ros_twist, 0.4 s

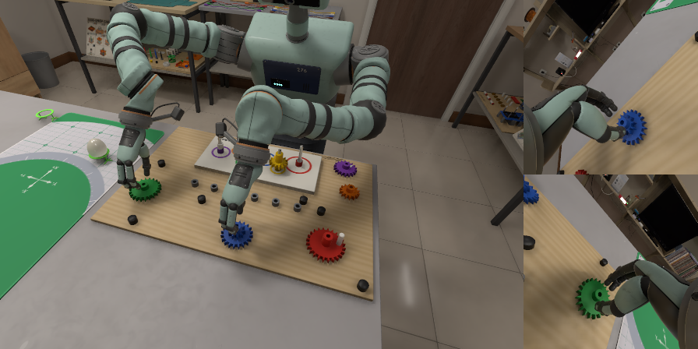R 715 -228 48, 0 0 -100, 100 0 0, 30, tips 13 18 105, 20 61 105, 6 60 105. L 768 20 67, 0 0 -100, -100 1 0, 29, tips 13 -19 104, 20 -60 105, 5 -60 105. Base. Camera 1075 151 482, -71 -19 -67, -29 96 3

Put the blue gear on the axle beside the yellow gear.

right_twist: {linear: {x: 0.001, y: 0.000, z: 0.000}, angular: {x: 0.00, y: 0.00, z: 0.00}}
right_gripper: {position: 0.030}
right_thumb: {thumb_x: 0.000, thumb_y: 0.000, thumb_z: 0.000}
right_index: {index_x: 0.000, index_y: 0.000, index_z: 0.000}
right_middle: {middle_x: 0.000, middle_y: 0.000, middle_z: 0.000}
left_twist: {linear: {x: -0.002, y: -0.001, z: -0.010}, angular: {x: 0.00, y: 0.01, z: 0.00}}
left_gripper: {position: 0.028}
left_thumb: {thumb_x: 0.000, thumb_y: 0.000, thumb_z: 0.000}
left_index: {index_x: 0.000, index_y: 0.000, index_z: 0.000}
left_middle: {middle_x: 0.000, middle_y: 0.000, middle_z: 0.000}
cmd_vel: {linear: {x: 0.000, y: 0.000}, angular: {z: 0.000}}
